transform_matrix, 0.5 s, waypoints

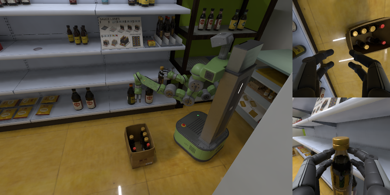R 554 116 713, 97 23 0, 23 -97 0, 24, tips 18 -19 145, 18 20 145, -18 31 146, -18 -31 146. L 488 471 543, 0 0 -100, -76 65 0, 38, tips 18 27 147, 18 -27 147, -18 -27 146, -18 28 146. Base. Camera -497 1189 1489, 61 -51 -60, -62 -78 3
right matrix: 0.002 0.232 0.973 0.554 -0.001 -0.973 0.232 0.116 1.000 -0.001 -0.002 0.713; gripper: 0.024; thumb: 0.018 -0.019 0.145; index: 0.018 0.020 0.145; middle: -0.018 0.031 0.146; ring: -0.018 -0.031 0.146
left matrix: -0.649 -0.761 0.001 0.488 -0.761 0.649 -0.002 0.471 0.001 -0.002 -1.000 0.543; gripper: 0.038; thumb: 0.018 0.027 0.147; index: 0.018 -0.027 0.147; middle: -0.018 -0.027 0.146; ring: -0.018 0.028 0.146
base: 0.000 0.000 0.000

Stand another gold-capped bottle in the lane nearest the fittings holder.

right matrix: 0.002 0.052 0.999 0.547 -0.002 -0.999 0.052 0.019 1.000 -0.003 -0.002 0.888; gripper: 0.009; thumb: 0.018 0.009 0.129; index: 0.018 -0.021 0.121; middle: -0.018 -0.021 0.118; ring: -0.018 0.020 0.119
left matrix: -0.478 -0.878 -0.005 0.398 -0.878 0.478 0.006 0.594 -0.002 0.007 -1.000 0.412; thumb: 0.018 0.027 0.146; middle: -0.018 -0.027 0.147; ring: -0.018 0.027 0.146
